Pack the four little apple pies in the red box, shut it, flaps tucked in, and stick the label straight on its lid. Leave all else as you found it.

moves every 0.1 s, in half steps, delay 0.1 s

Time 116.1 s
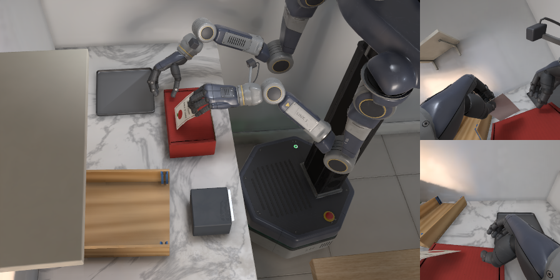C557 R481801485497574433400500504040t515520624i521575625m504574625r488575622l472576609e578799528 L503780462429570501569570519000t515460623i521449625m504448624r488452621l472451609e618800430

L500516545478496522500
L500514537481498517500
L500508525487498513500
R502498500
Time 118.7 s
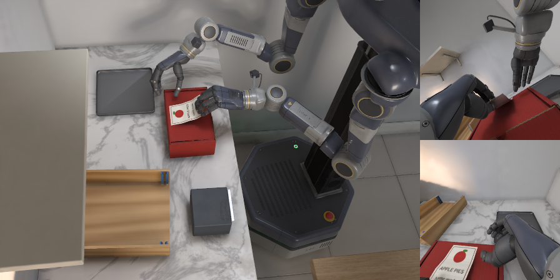C557 R482801486497574433400500504040t515520624i521575625m504574625r488575622l472576609e578799528 L509798471423563493562578509000t515460623i521449625m504448624r488452621l472451609e624800426

L500516500502500491500
L500506500
hold
hold
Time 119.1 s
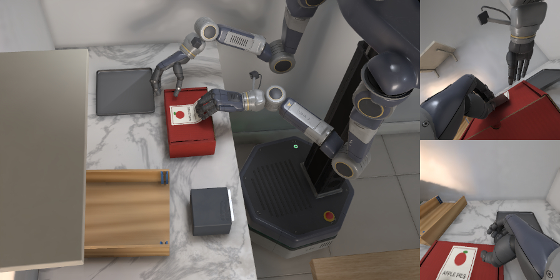C557 R482801485497574433400500504040t515520624i521575625m504574625r488575622l472576609e578799528 L509801471426567493566574509000t515459623i521449625m504448624r488452621l472451609e624800426

hold
R504500489 L502502500500500498500t500495498i499505498m500503499
R507500476 L500500500501500496500t500499500i500501500m500501500
R508502463 L498498499502500491500t500501500i500499500m500499500r500499500l500498500
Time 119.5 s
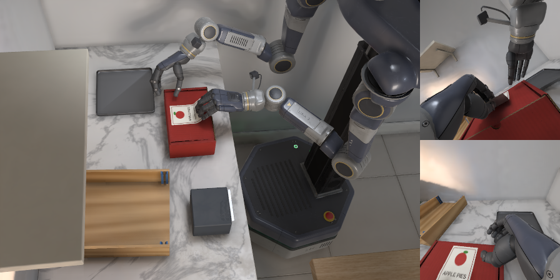C557 R482801484497574433400500504040t515520624i521575625m504574625r488575622l472576609e579799528 L509802471427568493567573509000t515460623i521449625m504448625r488452621l472451609e624800426

R508502457 L495496497501500487500t500503500i500497500m500497500r500497500l500497500
R508506463 L493494497501500487500t500504500i500496500m500496500r500495500l500496500
R506512474 L493492497501500487500t500508500i500491500m500492500r500492500l500490501
R505518486 L494492499503500487500t500509500r500491500l500486500
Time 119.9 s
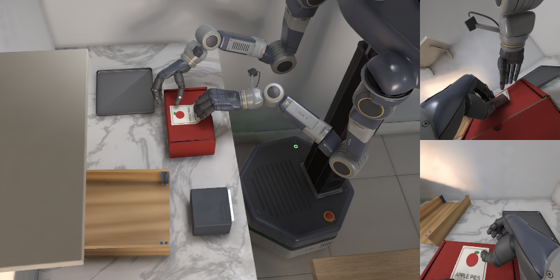C557 R483802476497574433400500504040t515520624i521575625m504574625r488575622l472576609e579799528 L508801470433574494574567510003t516463623i521445625m504444625r487448621l472448609e621800428

R503520497 L496492499503500485500t499509501m500495500r500491501l500489500
R502514500 L500496498503500479500t499507501
L504498499504500472500
L511500502503500470500
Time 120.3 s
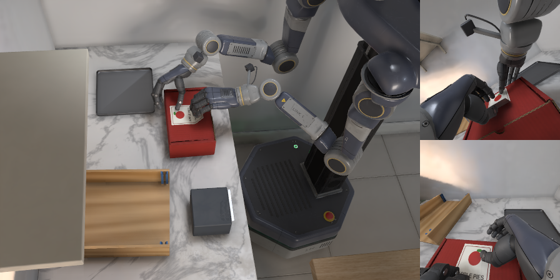C557 R483805475497574433400500504040t517519624i521575625m504574625r488575622l472576609e580800528 L507801470444583496582556511020t515473624i521438625m504438625r487438622l472435610e616800431

L517498502504500474500
L524496505504500483500
Rt496503500 L528494504t500499500
Rt495503500 L522490497496498507500
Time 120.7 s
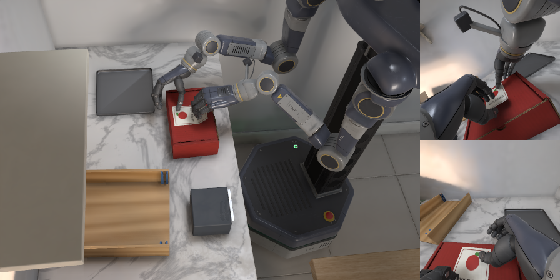C557 R483805475498574433400500504043t518517625i521575625m504574625r488575622l472576609e580800528 L511801471459591498590541512020t515473624i521438625m504438625r487438622l472435610e614800432

Rt495504499 L512488491492498518500t500499500
Rt494505499 L496496491493498514500t499499500
Rt494505499 L480510492
Rt494505499 L478522493t498499500
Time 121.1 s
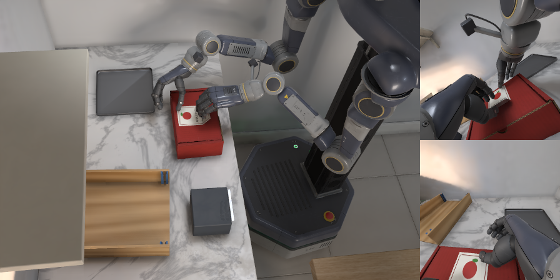C557 R484805475498574433400500504042t517518624i521575625m504574625r488575622l472576609e580800528 L511800469451587494586550511017t516470624i521438625m504438625r487438622l472435610e616800431

Rt494504499 L484532493500500500500
L478528493t498508502
R500504502t493504499 L467518491t498513503
L458514489t498514504m500501500e478498520
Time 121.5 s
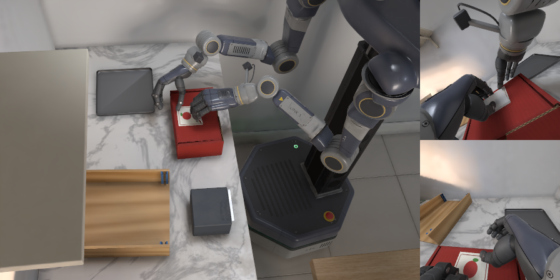C557 R484805475497574433400500504037t515522624i521575625m504574625r488575622l472576609e580800528 L506802469450586494586550511012t516463622i522436626m504436626r487438622l472435610e614800432

L456514490t499507502i499503499r500504500l500504499
Rt495499500 L471512492t499496499i499504499m500502499r500499500l500500499
Rt495496501 Lt501489497i500505498m500503499r500499500
Rt495494501 Lt501492498i500504499
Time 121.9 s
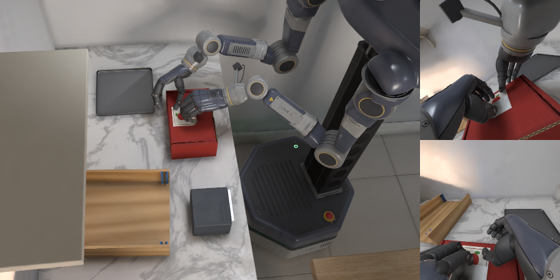C557 R483805475497574433400500504034t515526623i521575625m504574625r488575622l472576609e580800528 L500803468451587494586549512013t515467623i521440625m504438625r487438622l472437609e611799435

Rt495492501 Lr500506500l500505500
Rt495491501 L500506498i500501500
Rt495490501 Lt501496499m500502499
Rt496490501 Lt501498499i500499500
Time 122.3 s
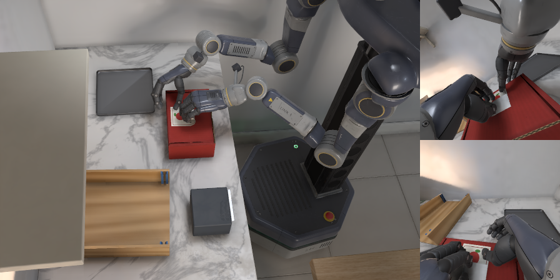C557 R483805475497574433400500504036t514524624i521575625m504574625r488575622l472576609e580800528 L500803468451587494586550511009t515465623i521443624m504438625r487443622l472441609e611799435

Rt496490501 Lt500499500
Rt496491500 L500502500t500501501i500498501m500501500
Rt496492500 L502492500t500500501
Rt496493500 L506478501
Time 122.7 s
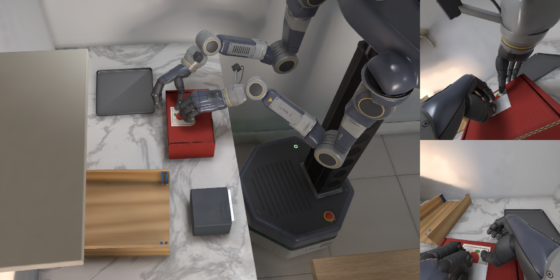C557 R483805475497574433400500504041t515518624i521575625m504574625r488575622l472576609e580800528 L500803467451587494586550512010t515465623i521441625m504439625r487444622l472441609e611799435

L509464502499502504500t500501500
L506456501498504509500t500504501i500497501m500497501r501496500l500494500
L508456500498504509500r500493500
Rt496495500 L508456500500504508500
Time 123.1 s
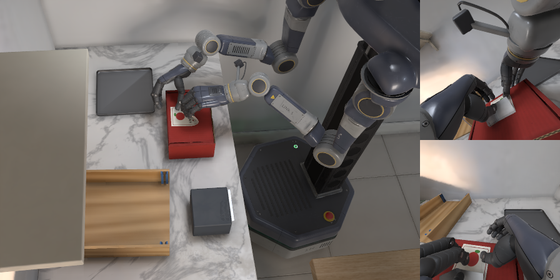C557 R483805475497574433400500504042t515518625i521575625m504574625r488575622l472576609e580800528 L500795468447585494584553509013t515467624i521439625m504438625r488442622l472438609e610799435

Rt496496500 L506472501499504506500i500499500
hold
hold
Rt496497500
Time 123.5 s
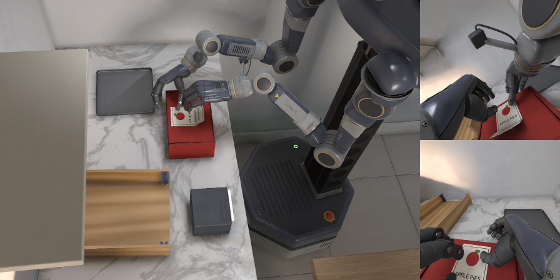C557 R483805475497574433400500504042t515518625i521575625m504574625r488575622l472576609e580800528 L501791468444583495583556508016t515469624i521438626m504438625r487437622l472435609e611799435

hold
hold
Rt496498500 L498508499501500498500
L494520499501500496500
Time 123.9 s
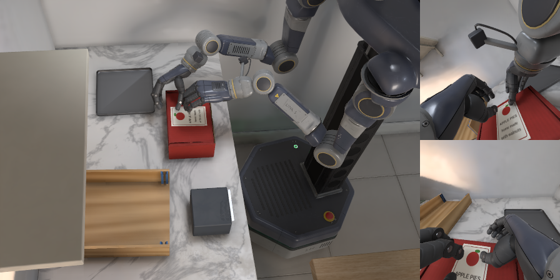C557 R483805475497574433400500504042t515518624i521575625m504574625r488575622l472576609e580800528 L501791468445583495583555508016t515469624i521438626m504438625r487437622l472435609e610799435

L491532498500500492500
Rt496498500 L489538498500500492500
Rt496499500 L491536498501500494500
L498530499501500496500
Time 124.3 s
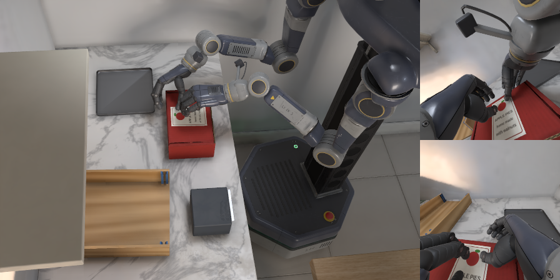C557 R483805475497574433400500504042t515518625i521575625m504574625r488575622l472576609e580800528 L499798468449586495586551508016t515469624i521438626m504438625r487437622l472435609e610799435

L500526500
L504522501
Rt496499500 L515514501
L525506502
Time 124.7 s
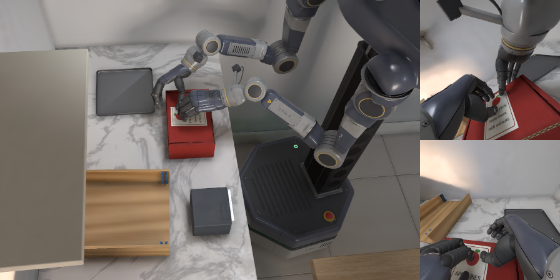C557 R483805475497574433400500504041t515518625i521575625m504574625r488575622l472576609e580800528 L499803468450587495586550508014t515467624i521438626m504438625r487437622l472435609e612799434

Rt496500500 L531504503
L534502504t499505501
L532502505
Rt496500499 L530502503t499506501
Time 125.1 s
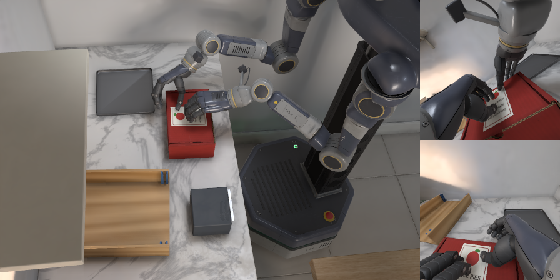C557 R483805475497574433400500504041t515519625i521575625m504574625r488575622l472576609e580800528 L505804468450587495586550508013t516465624i521438626m504438625r487437622l472435609e616800432

L519502502t499506501
Lt499507502
hold
Lt499507502
Lt499508501
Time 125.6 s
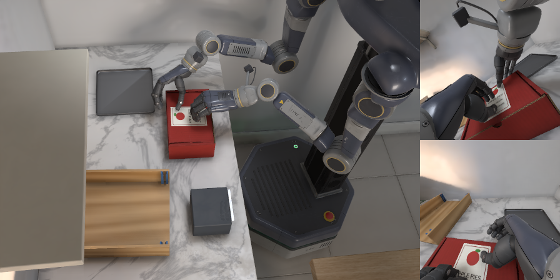C557 R483805475497574433400500504041t515518624i521575625m504574625r488575622l472576609e580800528 L508804469450587495586550508014t515467624i521438626m504438625r487437622l472435609e617800431

Rt496501500 L502504500
Lt499509501
hold
R502502501t496501501 L502502500t499509502
R500492502 L501494498
R501478506502500501500t496496500i500504500m500505500r500505500l500505500 L503482495t499514502i500495500m500495500r500496500l500495500
R503458512503500505500t498486500i500513500m500513500r500513500l500514500 L506466490t500522500i500487500m500487500r500489500l500487500
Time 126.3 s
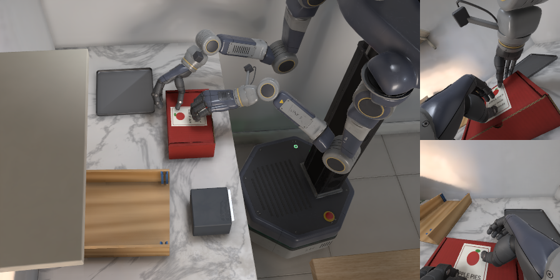C557 R483802476497575434400500504045t511517625i521577625m504577626r488577622l472580610e579800528 L508801468451587495587549508028t514477626i521435626m504435625r487435622l472432609e617800431

R507444519506498509500t503485500i500514500m500514500r500514500l501512500 L509452486t501523498i500479500m500484500r500483500l499480501
R512438526512498516500 L513442478t501517499i500478500m500479500r500478500l500479500
R516438533518496523500l500503499 L517438469t500508500m500484500
R519440537519496526500 L522436464t500501500
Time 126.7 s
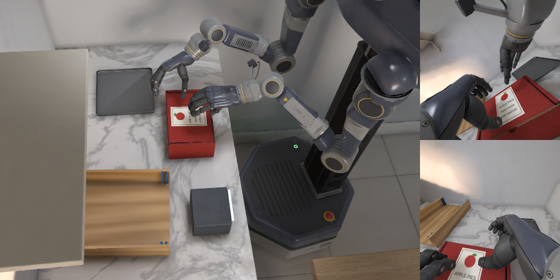C557 R486789482488580441401486501070t514504625i521589625m504589625r488589622l473591609e578799528 L511789462451587495586550508070t515497625i521412626m504412625r487412622l472409609e616800432

R519440537519496526500 L526436461
R519438537521496526500 L526436461
R517440537521496526500 L524438463
R513452530515496521500 L519448469
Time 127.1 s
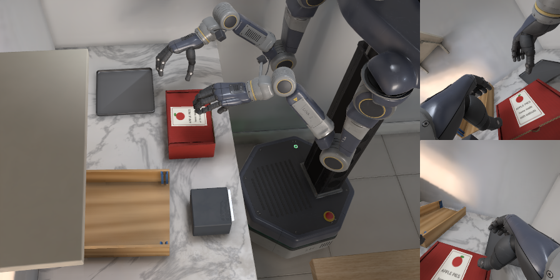C557 R488778490475584452405469496071t514504625i521589625m504589625r488589622l472592608e579799528 L516777455451587495586550508070t515496624i521411626m504411625r487411622l472409609e614800433

R511464522512498516500 L515462476
R507480513 L509480488
hold
L502498500
